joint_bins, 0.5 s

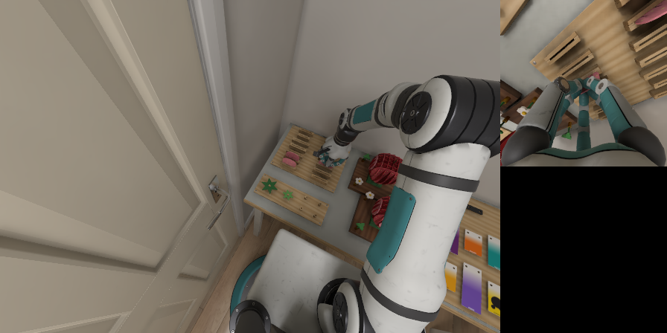R joints -17 39 104 1 37 17, 566 155 65, 0 1 -100, 100 -1 0, 11, tips 0 -11 148, 10 -3 148, 8 12 147, -8 13 147, -11 -3 148. Torso joints 710. Base. Camera 1 220 831, 44 24 -87, 48 -88 0

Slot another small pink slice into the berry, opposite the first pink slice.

128 123 129 128 132 128 0 128 131 126 124 129 125 125 124 125 130 125 126 132 130 126 128 128 128 128
